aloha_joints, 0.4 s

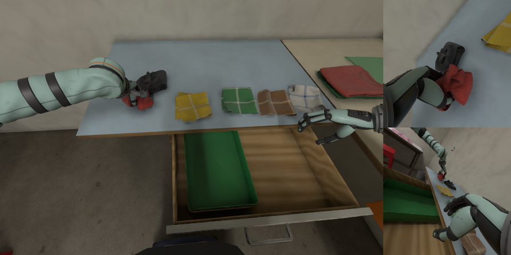R joints -15 84 31 114 146 -64 -26, 425 -354 218, 3 31 -95, 63 73 26, 44, tips 12 11 105, 18 67 105, 4 68 105. L joints 89 56 -71 99 74 -82 93, 636 144 154, 0 0 -100, -100 0 0, 12, tips 14 -31 102, 18 -55 104, 3 -56 104. Torso joints 126. Base. Head -5 38. Camera 228 -9 565, 57 -7 -82, -8 -100 2
[1.546, 0.984, -1.244, 1.729, 1.294, -1.428, 1.628, 0.15, 0.014, -0.031, 0.102, 0.018, -0.055, 0.104, 0.003, -0.056, 0.104, -0.263, 1.469, 0.542, 1.990, 2.548, -1.119, -0.460, 0.54, 0.012, 0.011, 0.105, 0.018, 0.067, 0.105, 0.004, 0.068, 0.105, 0.126, 0.000, 0.000, 0.000, -0.087, 0.664]

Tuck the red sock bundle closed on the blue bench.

[1.591, 1.007, -1.229, 1.774, 1.363, -1.490, 1.656, 0.12, 0.013, -0.032, 0.103, 0.018, -0.054, 0.104, 0.003, -0.055, 0.104, -0.263, 1.469, 0.541, 1.990, 2.548, -1.119, -0.461, 0.54, 0.013, 0.012, 0.105, 0.018, 0.068, 0.105, 0.004, 0.068, 0.105, 0.126, 0.000, 0.000, 0.000, -0.088, 0.664]
